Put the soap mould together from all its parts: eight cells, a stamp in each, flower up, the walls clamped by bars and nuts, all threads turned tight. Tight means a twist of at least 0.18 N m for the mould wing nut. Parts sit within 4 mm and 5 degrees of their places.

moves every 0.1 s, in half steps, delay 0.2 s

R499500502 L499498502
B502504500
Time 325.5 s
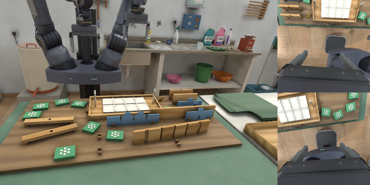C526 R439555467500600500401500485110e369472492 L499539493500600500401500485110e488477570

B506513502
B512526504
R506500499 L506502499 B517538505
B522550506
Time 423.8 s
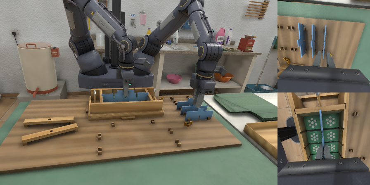C526 R492594431500600500520500402003e433487450 L571591413500600500520500402017e563492480

R499508502
hold
hold
R499500502
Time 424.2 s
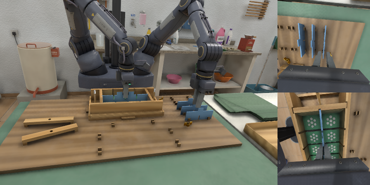C526 R492595431500600500520500402003e434487449 L571591413500600500520500402017e563492480

hold
L499502502
L499510502500498500500
L499520502
L498530503
L498536503
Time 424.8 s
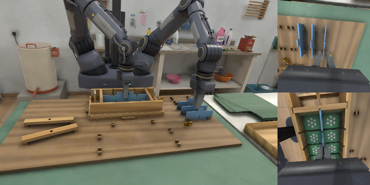C526 R492595431500600500520500402003e434487449 L571593413500600500520500402017e563492479

L497534500
L497524500
L499516502
R499500502498500499510 L499508502498500499483
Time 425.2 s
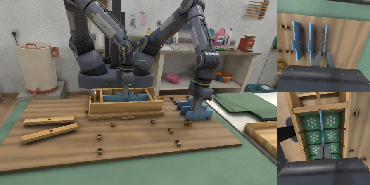C526 R492595431500600500520500402003e434487449 L570600413500600500520500402017e564495476

L499502502
hold
hold
hold
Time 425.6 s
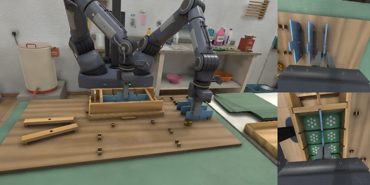C526 R492595431500600500520500402003e434487450 L570602413500600500520500402013e564496475

hold
R498488503 L499488502
R498466503 L499468502
R494444501 L485448506500508500500
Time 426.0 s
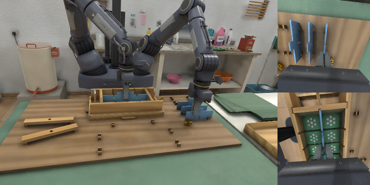C526 R492595431500600500520500402013e434487450 L571601413500600500520500402003e564495476

R486430495 L465436514500522500500
R462440481 L437438525500540500500
R429462462 L411444536500558500500
R399486448500500500523 L393456543500570500500
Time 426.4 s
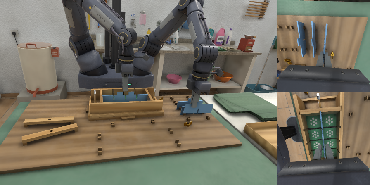C526 R490584430500600500520500402013e430484453 L566592415500600499510499401003e562491480

R384502439 L385462547503576500500
R382512437 L385470547503576500500e487478528
R384518439 L385476547502576501500
R384522439 L386480550500576500500
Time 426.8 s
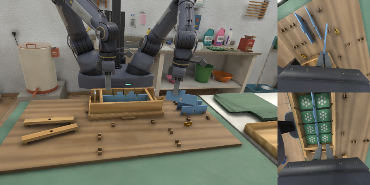C526 R467582417501600500521500402013e414482457 L542582424500600500456500410003e557482490

R384524439 L383484550500578500500
R386528438 L384488549500576500500
R387532441 L388496547502574501500
R391536442 L407504538502562501500
